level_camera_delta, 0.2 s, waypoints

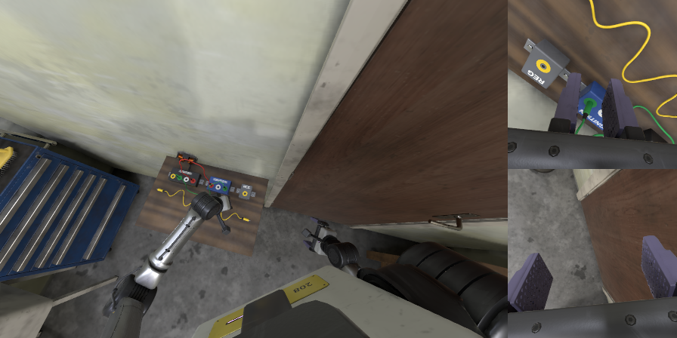R 248 773 -5, -26 87 41, 30 -33 89, 94. L -124 748 100, 23 97 12, -93 25 -25, 26. Base. Camera 856, 0 94 34, 100 0 0

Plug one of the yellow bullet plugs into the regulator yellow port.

R500500500 L513501493486488492500 B500500500
